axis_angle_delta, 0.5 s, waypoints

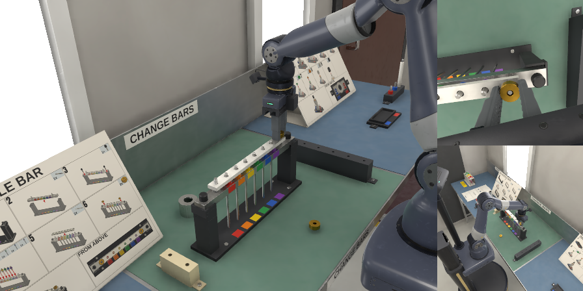R 483 -26 183, 1 0 -100, 15 -99 0, 27. Base. Camera -71 863 712, 58 -67 -47, -77 -63 -6

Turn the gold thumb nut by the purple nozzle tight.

position: 0.0 0.0 0.0; rotation: 0.00 0.00 1.00 44.5; gripper: 3.7
base: 0.0 0.0 0.0
